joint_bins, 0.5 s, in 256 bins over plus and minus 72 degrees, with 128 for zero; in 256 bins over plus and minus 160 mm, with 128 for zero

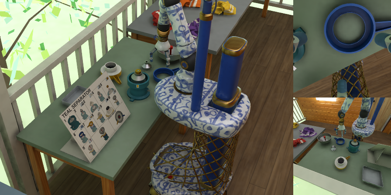R joints 9 23 -31 130 23 32 92, 339 -201 892, 1 0 -100, -86 -52 -1, 109, tips 0 -65 147, 53 31 147, -53 31 147. Torso joints 543. Base. Camera -616 1555 2242, 40 -66 -64, -85 -52 1

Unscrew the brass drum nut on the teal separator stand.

91 109 109 129 109 143 196 130 128 138 128 116 121 128 140 121 128 128 128 128 128
